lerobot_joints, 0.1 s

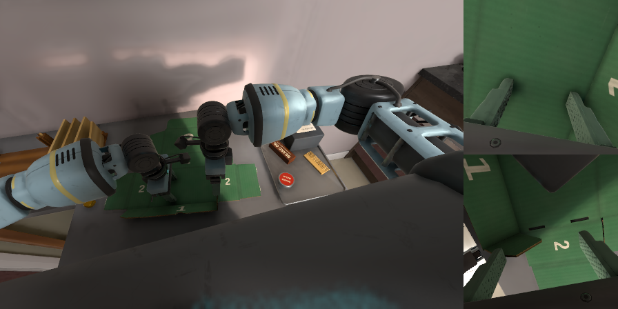R joints 99 22 -94 106 83 -82 3, 398 -30 885, -9 7 -99, 98 -16 -10, 91. L joints 87 34 -90 105 69 -78 -24, 430 116 815, -1 -8 -100, -99 11 0, 67. Torso joints 452. Base. Head -14 56. Camera 152 -18 1356, 55 -14 -82, -25 -97 0
{"right_j1.pos": 99.2, "right_j2.pos": 21.7, "right_j3.pos": -93.6, "right_j4.pos": 105.6, "right_j5.pos": 82.8, "right_j6.pos": -81.7, "right_j7.pos": 3.4, "right_grip.pos": 83, "left_j1.pos": 87.3, "left_j2.pos": 34.0, "left_j3.pos": -89.8, "left_j4.pos": 105.1, "left_j5.pos": 69.5, "left_j6.pos": -78.5, "left_j7.pos": -23.9, "left_grip.pos": 61, "t1.pos": 452.5, "forward.pos": 0.0, "left.pos": 0.0, "turn_left.pos": 0.0, "pan.pos": -14.4, "tilt.pos": 55.6}

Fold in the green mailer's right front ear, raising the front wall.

{"right_j1.pos": 100.0, "right_j2.pos": 21.2, "right_j3.pos": -95.0, "right_j4.pos": 101.2, "right_j5.pos": 82.3, "right_j6.pos": -80.2, "right_j7.pos": 0.1, "right_grip.pos": 82, "left_j1.pos": 86.6, "left_j2.pos": 34.0, "left_j3.pos": -90.3, "left_j4.pos": 104.4, "left_j5.pos": 68.8, "left_j6.pos": -77.3, "left_j7.pos": -24.8, "left_grip.pos": 61, "t1.pos": 450.2, "forward.pos": 0.0, "left.pos": 0.0, "turn_left.pos": 0.0, "pan.pos": -14.3, "tilt.pos": 55.6}
